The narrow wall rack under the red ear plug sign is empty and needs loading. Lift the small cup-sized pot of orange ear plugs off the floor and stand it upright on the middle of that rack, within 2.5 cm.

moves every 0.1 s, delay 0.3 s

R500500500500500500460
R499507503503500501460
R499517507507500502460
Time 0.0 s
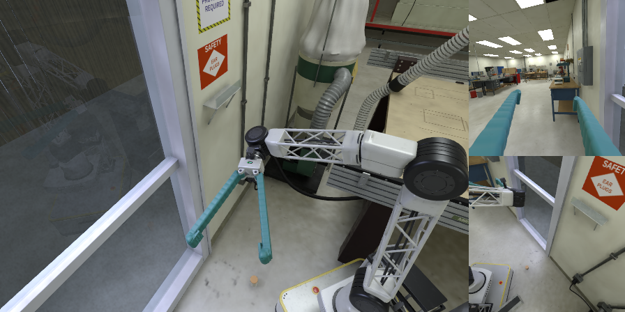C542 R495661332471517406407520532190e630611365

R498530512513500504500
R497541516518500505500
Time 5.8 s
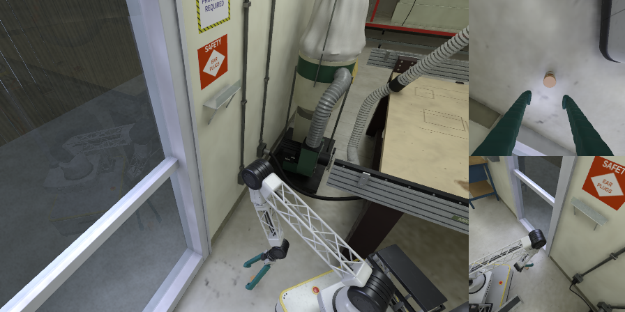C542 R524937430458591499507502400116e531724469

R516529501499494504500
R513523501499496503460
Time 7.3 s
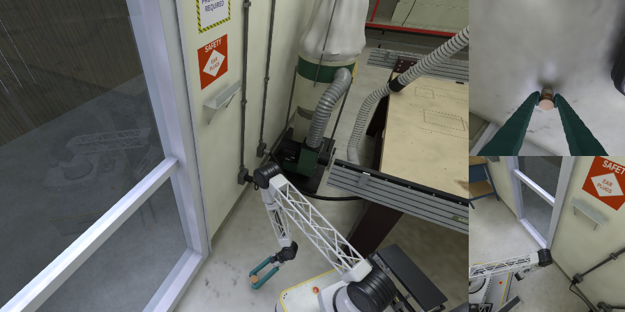C542 R535953430451587490520500402053e549751495

R500480500e501480501
R500480501e501481501
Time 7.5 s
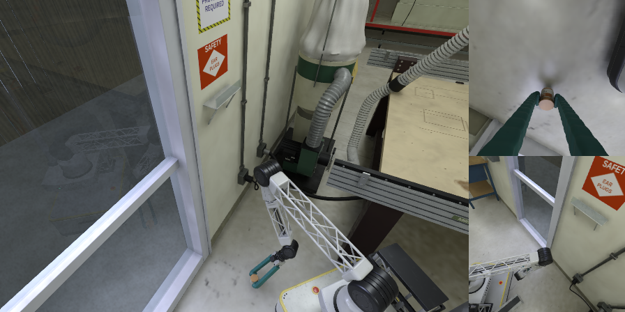C542 R535949430451587490520500402053e549748495

R500479500e500479500
R500481500e500481500
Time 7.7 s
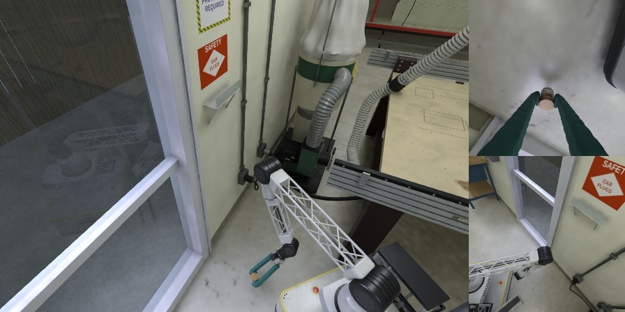C542 R535943430451587490520500402053e549741495

R500482500e500482500
R500485500e500486501
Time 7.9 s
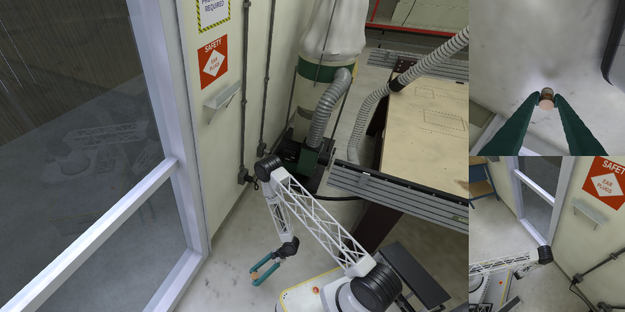C542 R535940430451587490520500402053e549739495

R500491500e499492501
hold
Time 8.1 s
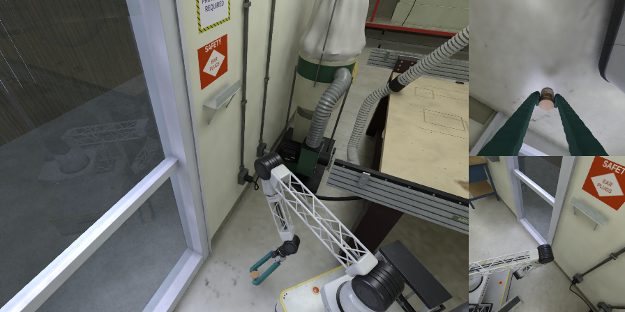C542 R535936430451587490520500402053e549735495

hold
hold
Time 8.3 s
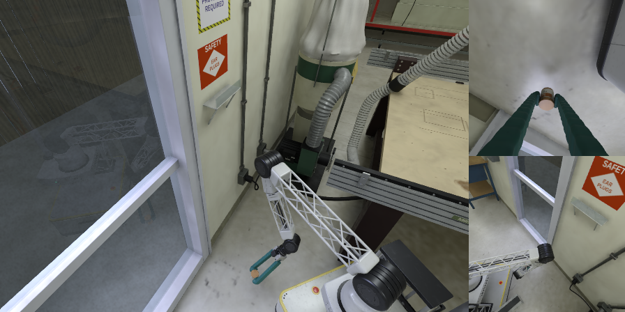C542 R535933430451587490520500402053e549732495

hold
hold
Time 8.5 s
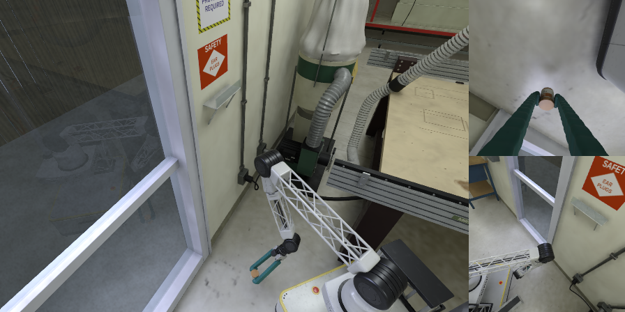C542 R535932430451587490520500402053e548731496

R497482504500504499500
R493463508499507498500
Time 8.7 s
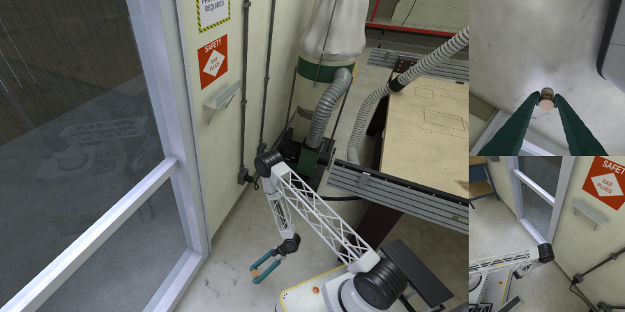C542 R535932430451587490520500402053e548731496

R488453513500509496500
R486454516500509496500
